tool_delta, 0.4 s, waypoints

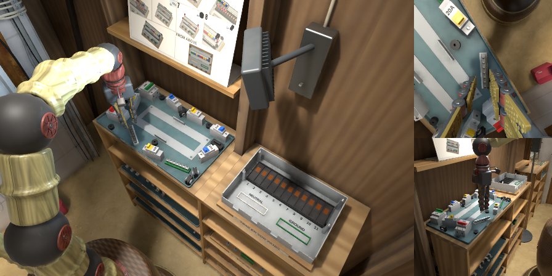R -300 814 720, 1 100 -1, -93 1 -37, 25. Base. Camera 919, -1 79 61, 100 1 0

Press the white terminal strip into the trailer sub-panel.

R493503510500499498500 B500500500
